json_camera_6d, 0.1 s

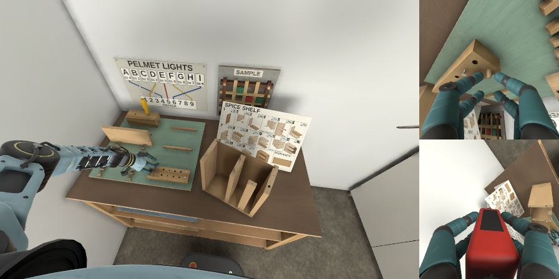R 438 -25 259, 8 -1 100, -72 69 7, 33, tips 20 -23 130, 19 26 130, -19 23 130, -19 -25 131. L -283 124 851, 43 26 86, -60 -63 49, 16, tips 18 16 131, 19 -16 131, -19 -16 131, -19 16 131. Base. Head 8 52. Camera 817, 0 -62 -79
{"right": {"position": [0.438, -0.025, 0.259], "rotation": [0.687, 0.725, -0.048, -0.722, 0.689, 0.068], "gripper": 0.033, "thumb": [0.020, -0.023, 0.130], "index": [0.019, 0.026, 0.130], "middle": [-0.019, 0.023, 0.130], "ring": [-0.019, -0.025, 0.131]}, "left": {"position": [-0.283, 0.124, 0.851], "rotation": [-0.674, 0.730, 0.116, -0.599, -0.631, 0.493], "gripper": 0.016, "thumb": [0.018, 0.016, 0.131], "index": [0.019, -0.016, 0.131], "middle": [-0.019, -0.016, 0.131], "ring": [-0.019, 0.016, 0.131]}, "base": [0.000, 0.000, 0.000], "head": [0.139, 0.906]}

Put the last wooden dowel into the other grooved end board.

{"right": {"position": [0.438, -0.025, 0.257], "rotation": [0.688, 0.724, -0.048, -0.721, 0.689, 0.069], "gripper": 0.019, "thumb": [0.018, 0.013, 0.111], "index": [0.020, -0.028, 0.084], "middle": [-0.018, -0.028, 0.090], "ring": [-0.018, 0.030, 0.086]}, "left": {"position": [-0.284, 0.126, 0.852], "rotation": [-0.674, 0.730, 0.116, -0.600, -0.632, 0.491], "gripper": 0.016, "thumb": [0.018, 0.016, 0.131], "index": [0.019, -0.017, 0.131], "middle": [-0.019, -0.016, 0.131], "ring": [-0.019, 0.016, 0.131]}, "base": [0.000, 0.000, 0.000], "head": [0.138, 0.906]}
